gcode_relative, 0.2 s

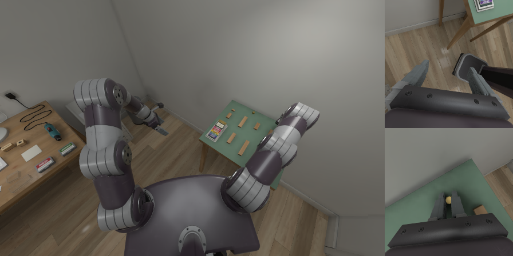R 430 -697 21, 22 -48 -85, -91 -42 0, 17. L 481 107 112, 2 -43 -90, -96 -26 10, 94. Base. Camera 14 -11 761, 56 -7 -83, -13 -99 0

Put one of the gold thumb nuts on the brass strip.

T1 G91 G1 X0.1 Y0.1 Z6.5 A0.0 B0.0 C0.0 S0.0
